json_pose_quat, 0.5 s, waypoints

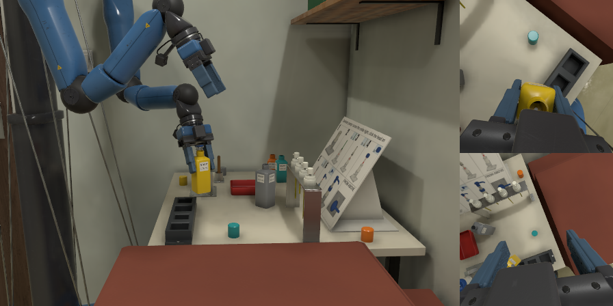R 540 -175 396, 50 5 -87, 9 -100 0, 94. L 460 -47 163, 31 -33 -89, -73 -68 -1, 48. Base. Camera 829 -1162 466, -24 95 -22, 97 25 -1
{"right": {"position": [0.540, -0.175, 0.396], "rotation": [0.013, -0.965, -0.041, -0.258], "gripper": 0.094}, "left": {"position": [0.460, -0.047, 0.163], "rotation": [0.090, 0.892, -0.387, 0.215], "gripper": 0.048}, "base": [0.000, 0.000, 0.000]}

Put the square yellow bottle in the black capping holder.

{"left": {"position": [0.446, -0.163, 0.131], "rotation": [0.128, 0.814, -0.531, 0.196], "gripper": 0.043}}
